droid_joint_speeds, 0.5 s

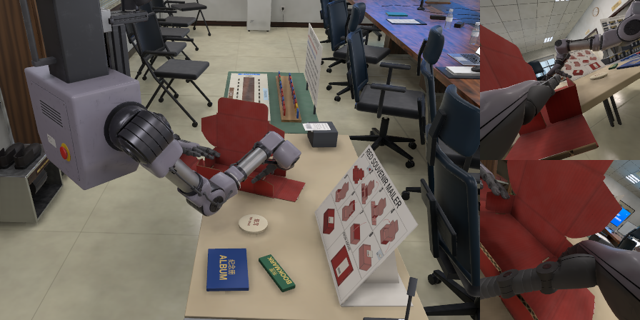R joints 32 -8 78 26 -78 -37, 631 -104 814, 4 17 -98, 73 67 14, 96, tips 96 -20 84, 25 100 125, 5 153 102, -20 144 97, -44 122 85. L joints 9 20 97 85 -79 -50, 475 171 803, -3 -58 -82, -48 72 -49, 27, tips 56 -104 74, 30 -139 102, 5 -153 102, -20 -144 98, -44 -121 86. Torso joints 396. Base. Camera -440 -1055 1664, 60 64 -47, 73 -68 1

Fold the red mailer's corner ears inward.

[0.07, -0.02, -0.10, -0.04, -0.01, 0.02, 0.00, 0.000, -0.005, -0.003, 0.000, 0.000, 0.000, 0.000, -0.003, 0.003, 0.000, 0.000, 0.000, 0.000, 0.000, 0.000, 0.00, 0.00, 0.00, 0.00, 0.00, 0.00, 0.71, 0.000, 0.000, 0.000, 0.000, 0.000, 0.000, 0.000, 0.000, 0.000, 0.000, 0.000, 0.000, -0.001, 0.002, 0.000, 0.000, 0.000, 0.000, 0.000]
